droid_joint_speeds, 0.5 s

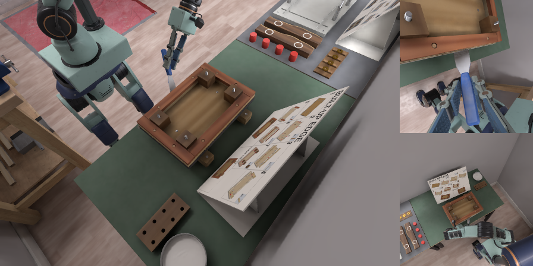R joints -59 33 -3 110 -24 74 69, 300 195 120, 5 -68 -73, 1 -73 68, 25. Torso joints 389. Base. Camera 821 -193 706, -35 34 -87, 76 65 -5

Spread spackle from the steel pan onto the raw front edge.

[-0.09, 0.19, 0.05, -0.37, 0.07, 0.21, 0.02, 1.00, 0.000, 0.000, 0.000, 0.000]
